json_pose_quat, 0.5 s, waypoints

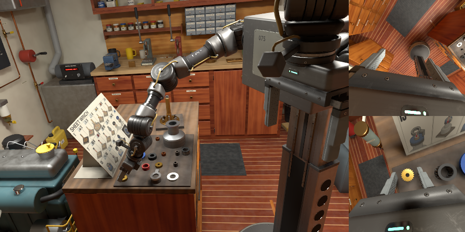R 678 -279 36, 44 -32 -84, -59 -80 0, 54. L 466 429 543, 0 0 -100, 0 -100 0, 110. Base. Camera 772 694 771, -31 -84 -44, -92 39 -9
{"right": {"position": [0.678, -0.279, 0.036], "rotation": [0.088, 0.911, -0.300, 0.269], "gripper": 0.054}, "left": {"position": [0.466, 0.429, 0.543], "rotation": [0.000, -1.000, 0.000, 0.000], "gripper": 0.110}, "base": [0.000, 0.000, 0.000]}

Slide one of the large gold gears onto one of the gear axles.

{"right": {"position": [0.678, -0.280, 0.025], "rotation": [0.090, 0.908, -0.308, 0.270]}}
